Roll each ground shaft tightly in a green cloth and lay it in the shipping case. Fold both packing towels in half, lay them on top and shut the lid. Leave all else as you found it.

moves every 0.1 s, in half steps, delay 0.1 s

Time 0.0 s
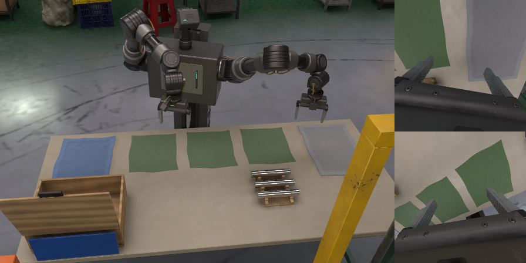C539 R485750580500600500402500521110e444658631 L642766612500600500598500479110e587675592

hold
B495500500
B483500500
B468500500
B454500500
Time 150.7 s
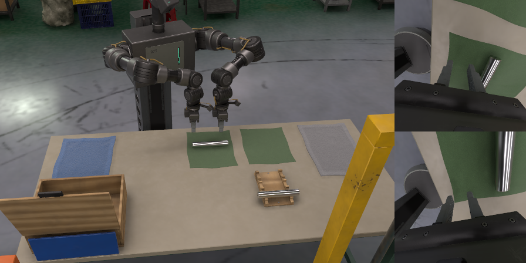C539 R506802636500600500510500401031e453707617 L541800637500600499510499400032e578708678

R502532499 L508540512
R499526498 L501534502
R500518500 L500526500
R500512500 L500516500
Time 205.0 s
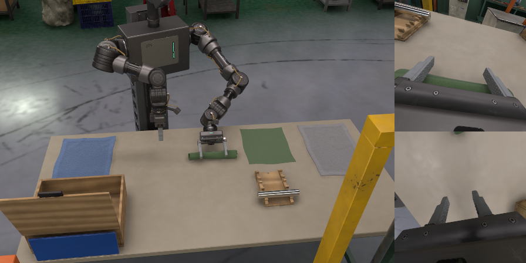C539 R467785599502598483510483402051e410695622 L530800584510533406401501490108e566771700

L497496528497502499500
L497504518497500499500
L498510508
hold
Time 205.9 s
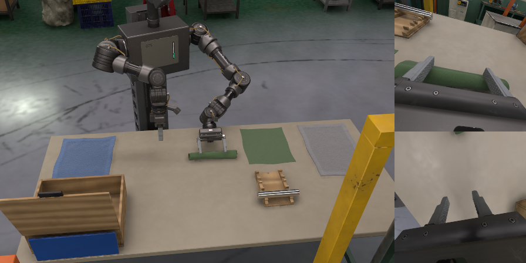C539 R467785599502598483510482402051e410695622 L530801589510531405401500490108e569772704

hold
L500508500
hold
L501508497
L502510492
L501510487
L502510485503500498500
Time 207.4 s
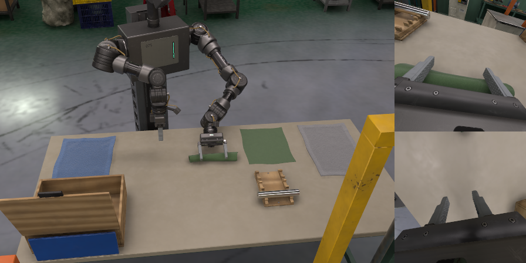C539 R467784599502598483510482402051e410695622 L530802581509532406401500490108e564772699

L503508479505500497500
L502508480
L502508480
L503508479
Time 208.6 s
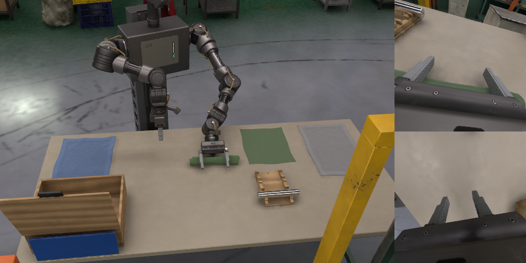C539 R467784599502598483510482402051e410695622 L532805569509536407401500490108e554769691

L502506485
L502506489
L502506492
L501506497
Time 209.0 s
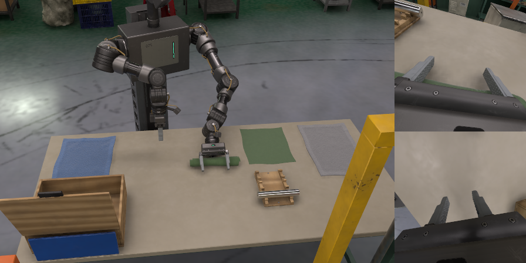C539 R467784599502598483510482402051e410695622 L532806566509537408401500490109e550768688

hold
L500506500
hold
hold
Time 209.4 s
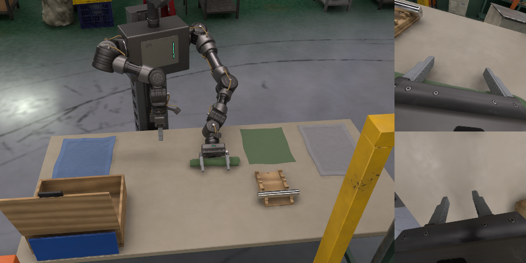C539 R467784599502598483510482402051e410695622 L532806565509537408401500490108e550768688

hold
L500498500
L501494502
L501486509
L499480517496500498500
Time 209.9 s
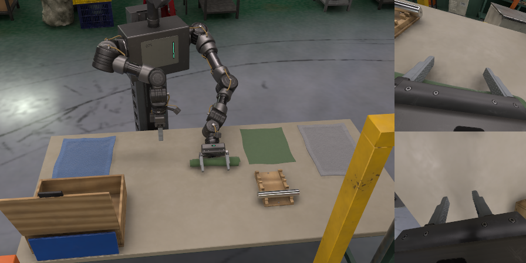C539 R467785599502598483510483402051e410695622 L532806565509538408401500490108e550768688

L497478528
L498482537494500499500
L497482540493500500500
L496486538493500500500
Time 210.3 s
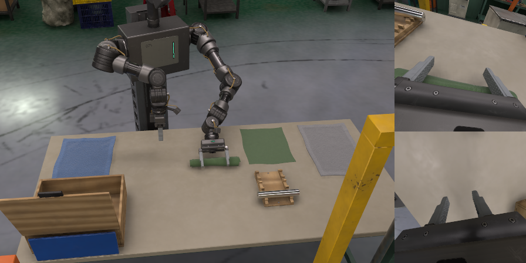C539 R467784599502598483510483402051e410695622 L532802570510535407401501490108e556768692

L498490534494500499500
L498496530
L498504520497500499500
L498510508
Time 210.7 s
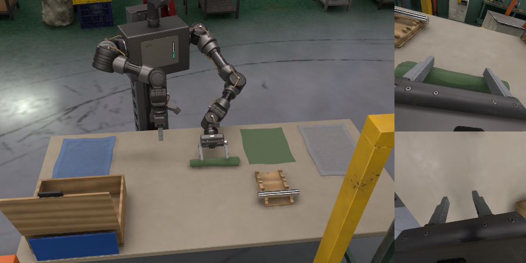C539 R467785599502598483510483402051e410695622 L531800577510532406401501490108e562770697

hold
hold
hold
L499504503
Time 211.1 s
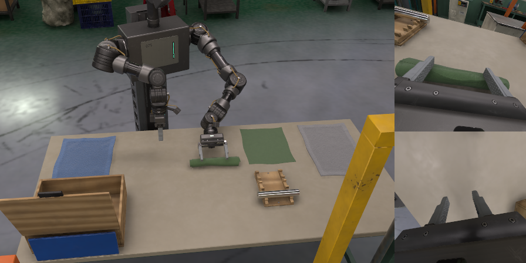C539 R467784599502598483510482402051e410695622 L531800578510531405401501490108e562770697

B501500500
L499504506 B503500500
L495504508 B504500500
L495504510 B505500500
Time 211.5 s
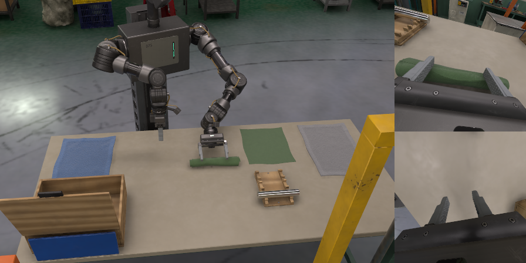C539 R468784598502598483510482402051e410695622 L531800578510531405401501490108e563771697

L494504513 B507500500
L493504514 B508500500
L493504514 B509500500
L491504520 B510500500
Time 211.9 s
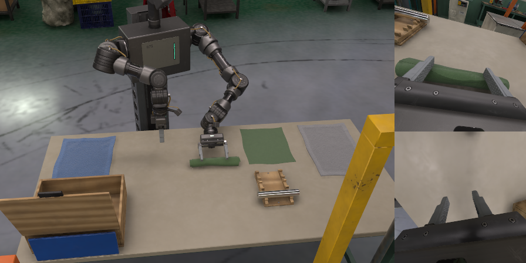C539 R469785595502598483510482402051e411695619 L531801578510531405401501490108e565771696

L491504523 B511500500
L489504524 B512500500
L489504524 B513500500
L488504526 B514500500
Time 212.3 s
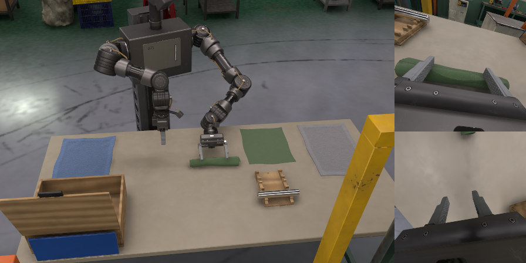C539 R471784591502598483510482402051e413695615 L531801578510531405401501490108e569772693

L487504527 B515500500
L486504530 B516500500
L486504530 B516500500
L486504530 B516500500
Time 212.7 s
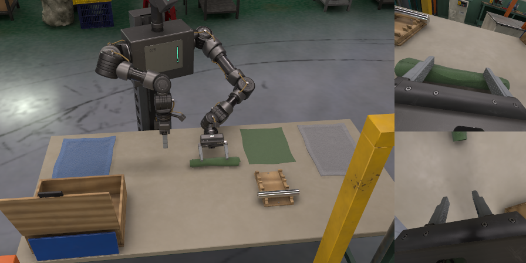C539 R474784585502598483510483402051e416695609 L531801578510531405401501490108e573773690

L484504531 B516500500
L485504533 B516500500
L484502534 B517500500
L485504533 B517500500
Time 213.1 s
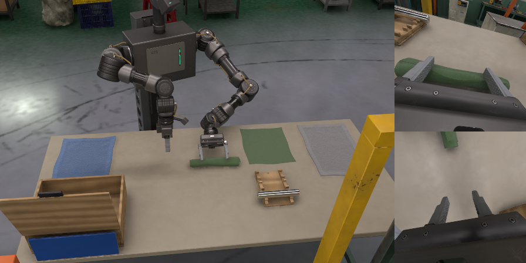C539 R477784579502598483510482402051e419695603 L531801578510531405401501490109e578774685

L484504531 B517500500
L485504533 B517500500
L485502533 B517500500
L486502530 B516500500
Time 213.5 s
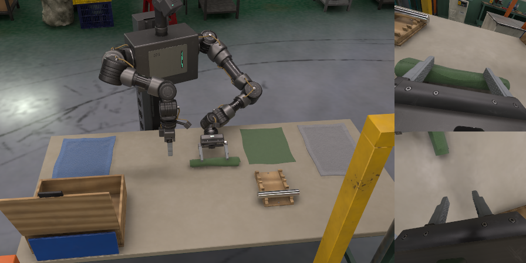C539 R480784572502598483510483402051e422695596 L531801578510531405401500490109e582774680

L488502529 B515500500
L487502527 B515500500
L487502527 B515500500
L487502525 B514500500
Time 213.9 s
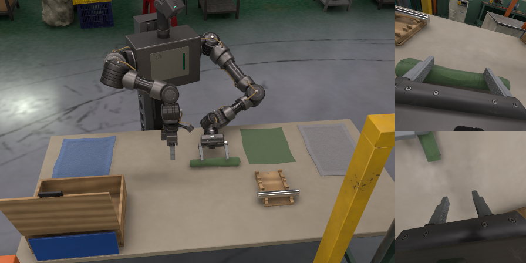C539 R483784566502598483510482402051e425695590 L531801577510531405401501490108e586774675

L489502524 B512500500
L491502523 B511500500
L490502521 B510500500
L490502518 B509500500
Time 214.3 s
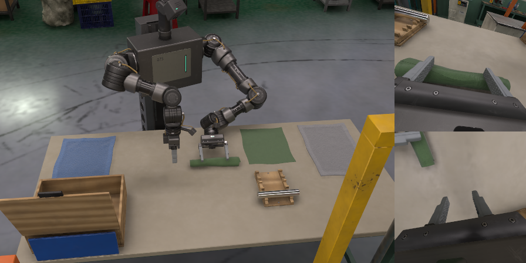C539 R485784561502598483510483402051e428695585 L531801577510531405401501490108e588774669

L494502516 B508500500
L494502513 B507500500
L495502510 B506500500
L495502508 B505500500
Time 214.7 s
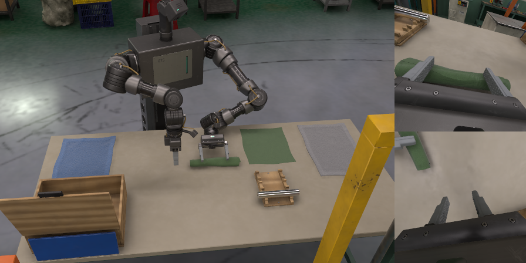C539 R487785558502598483510483402051e429695582 L531801577510531405401500490109e588774665

L497502507 B503500500
B502500500
L499502503
hold
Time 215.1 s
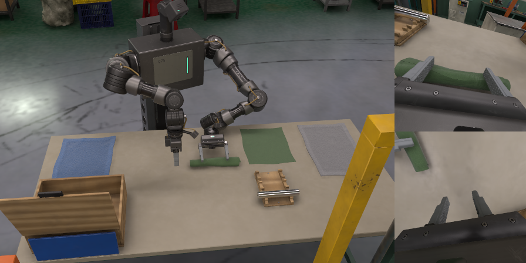C539 R487784557502598483510483402051e430695581 L531801577510531405401500490109e588774663

hold
L500500500500500500500
L500502500
L500504500
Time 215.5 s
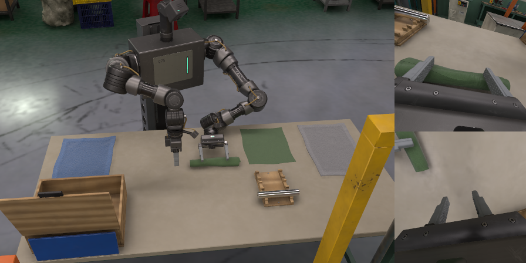C539 R487785557502598483510483402051e430695581 L531801577510530405401500490108e588774663

L500504500
L502506499
L500506496
L502506492
L501508487
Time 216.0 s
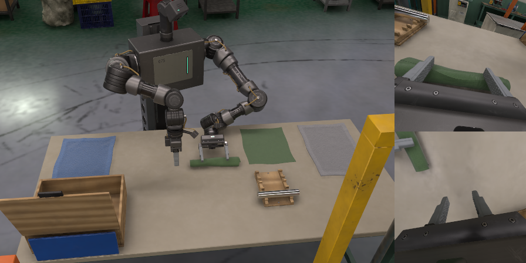C539 R487784557502598483510482402051e430695581 L531801577510530405401500490108e588775663

L502508485503500498500
L502508480
L503508479
L502508477503500498500
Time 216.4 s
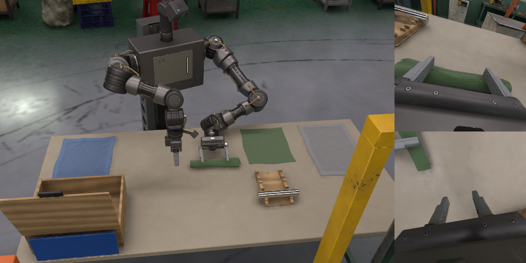C539 R487784557502598483510482402051e430695581 L532801574510531405401500489108e588775663

L503508479
L503508479503500498500
L500508478503502498500
L500508478503502498500
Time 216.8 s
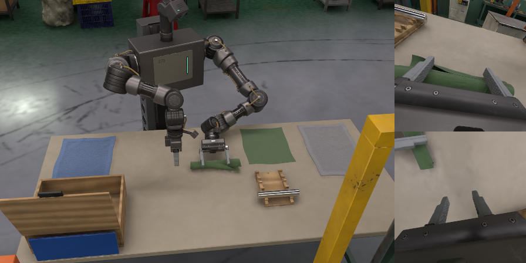C539 R487784557502598483510482402051e430695581 L532802570510532406401499489108e588775663

L502508477503500498500
L502508477503500498500
L502508477
L503506479503502498500
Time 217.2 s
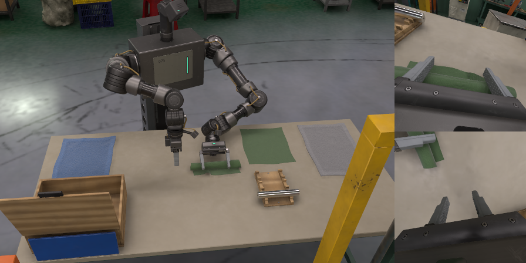C539 R487784557502598483510482402051e430695581 L533803565510533406401499489108e587776663

L502508480
L502508477503500498500
L502508477
L502506477
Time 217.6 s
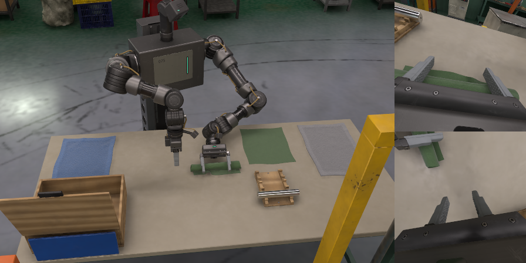C539 R487784557502598483510482402051e430695581 L533804561510535407401499490108e586777663

L500506478
L502506480503500498500
L503506482
L502506485
